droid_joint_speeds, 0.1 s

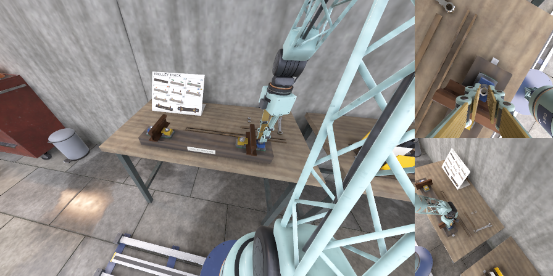R joints 31 12 130 0 38 -111, 464 -263 135, 0 0 -100, -98 18 0, 18. Torso joints 10. Base. Head -20 42. Camera 59 182 597, 70 -25 -66, -34 -94 0

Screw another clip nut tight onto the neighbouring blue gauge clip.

[0.00, 0.00, 0.01, 0.00, -0.01, 1.53, 1.00, 0.000, 0.000, 0.000, 0.00, 0.00, 0.00]
